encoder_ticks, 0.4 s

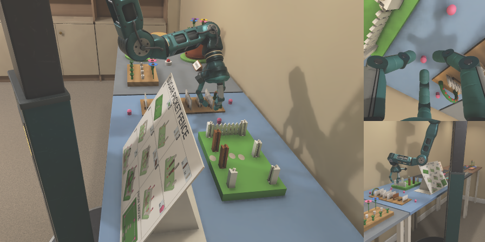R joints 3 9 90 -42 -102 -87, 419 -97 102, 3 -4 -100, 24 97 -3, 33, tips 0 -25 152, 21 12 152, -21 12 152. Torso joints 822. Base. Camera -196 -771 559, 50 70 -51, 83 -56 5
2085,2149,3073,1566,884,1061,33,0,-25,152,21,12,152,-21,12,152,822,0,0,2048

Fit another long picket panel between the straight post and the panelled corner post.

1891,2178,3036,1582,848,1095,33,0,-26,153,22,13,152,-22,12,152,822,0,0,2048
